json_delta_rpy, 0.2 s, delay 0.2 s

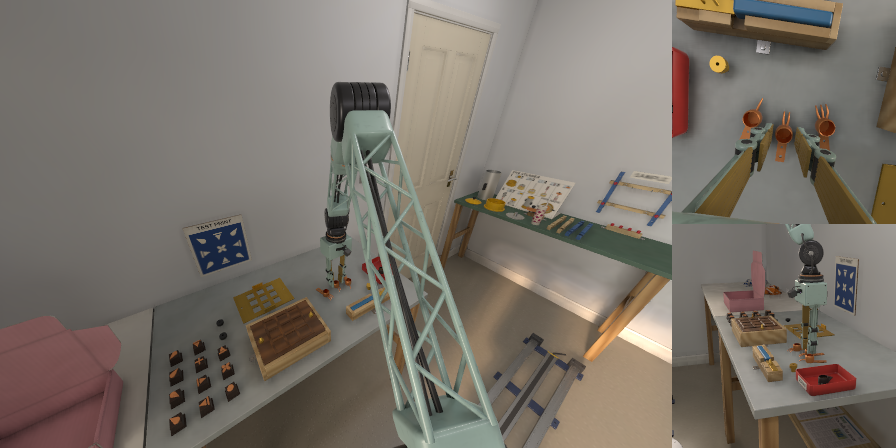R 744 -284 42, 0 0 -100, -1 100 0, 41. Camera 56 161 801, 74 -48 -48, -54 -84 0

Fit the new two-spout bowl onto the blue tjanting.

{"arm": {"position": {"x": 0.1, "y": -0.1, "z": -1.0}}}
